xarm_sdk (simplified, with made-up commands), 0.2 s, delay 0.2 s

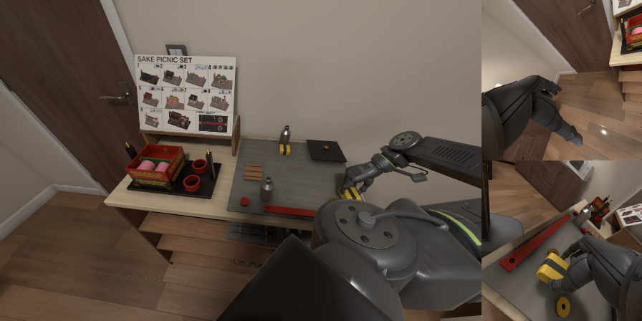R 102 -559 878, -6 6 -100, 68 73 0, 27, tips 13 12 105, 13 66 105, 5 37 55, -8 33 50, -17 32 45. L 427 341 1163, 0 0 -100, -100 0 0, 81, tips 13 10 103, 18 -89 104, 3 -90 105, -11 -90 102, -24 -88 86. Base. Head -42 43. Camera 111 -57 1331, 54 -50 -68, -67 -74 0
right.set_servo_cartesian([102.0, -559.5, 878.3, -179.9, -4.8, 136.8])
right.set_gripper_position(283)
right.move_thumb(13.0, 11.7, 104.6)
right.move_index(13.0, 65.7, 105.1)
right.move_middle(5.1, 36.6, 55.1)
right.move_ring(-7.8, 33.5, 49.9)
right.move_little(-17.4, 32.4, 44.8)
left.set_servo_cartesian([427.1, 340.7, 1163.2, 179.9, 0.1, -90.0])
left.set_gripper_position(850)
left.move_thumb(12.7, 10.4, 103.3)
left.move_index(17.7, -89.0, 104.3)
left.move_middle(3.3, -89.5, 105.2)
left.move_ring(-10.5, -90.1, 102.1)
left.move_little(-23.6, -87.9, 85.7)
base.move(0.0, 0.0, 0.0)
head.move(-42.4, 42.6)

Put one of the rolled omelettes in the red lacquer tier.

right.set_servo_cartesian([200.9, -524.6, 908.8, -180.0, -5.1, 121.7])
right.set_gripper_position(127)
right.move_thumb(13.8, 22.6, 103.5)
right.move_index(13.9, 55.2, 103.6)
right.move_middle(5.2, 37.6, 53.0)
right.move_ring(-8.4, 34.5, 47.9)
right.move_little(-17.3, 33.4, 43.5)
left.set_servo_cartesian([427.4, 341.0, 1163.1, 179.9, 0.0, -90.0])
base.move(0.0, 0.1, 0.0)
head.move(-42.3, 42.6)
